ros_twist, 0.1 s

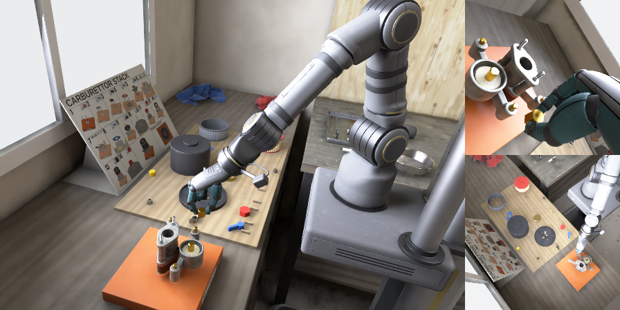R 398 236 961, 3 -1 -100, 90 43 2, 4, tips 13 29 104, 13 53 105, 5 38 53. Base. Camera 209 779 1430, 21 -84 -49, -95 -29 9

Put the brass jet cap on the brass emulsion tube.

twist: {linear: {x: 0.006, y: 0.043, z: 0.003}, angular: {x: 0.02, y: 0.08, z: -0.46}}
gripper: {position: 0.000}
thumb: {thumb_x: 0.000, thumb_y: 0.000, thumb_z: 0.000}
index: {index_x: 0.000, index_y: 0.000, index_z: 0.000}
middle: {middle_x: 0.000, middle_y: 0.000, middle_z: 0.000}
cmd_vel: {linear: {x: 0.000, y: 0.000}, angular: {z: 0.00}}
